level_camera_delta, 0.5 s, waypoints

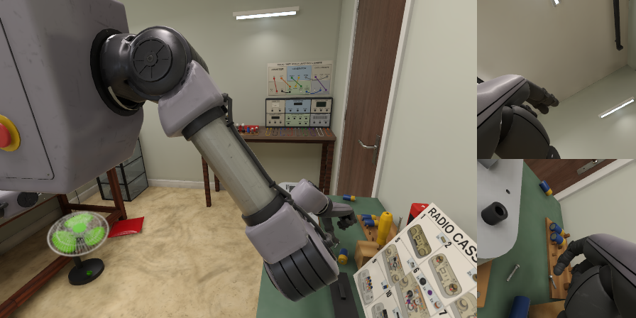R 308 507 624, 36 91 -23, 69 -10 72, 38, tips 15 10 115, 24 82 117, 5 44 74, -11 40 66, -27 38 59. L -543 209 735, 30 16 94, 1 98 -18, 96, tips 15 12 123, 26 -105 124, 5 -106 125, -16 -106 122, -40 -102 103. Base. Camera 590, -1 35 94, 100 4 0

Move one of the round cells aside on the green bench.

R508539481493483498501t500499500i500500500m500500500r500500500l500500500 L500500500i500500500m500500500
